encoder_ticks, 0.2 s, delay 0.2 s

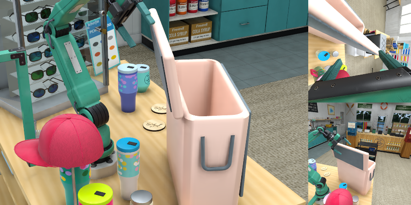R joints -20 -37 91 78 90, 223 80 1419, 71 25 -66, 62 22 75, 110. Camera 1552 -576 1917, -79 42 -44, 47 89 1
1824,1624,3079,2935,3074,110

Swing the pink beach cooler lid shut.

1756,1634,3092,2928,3057,110
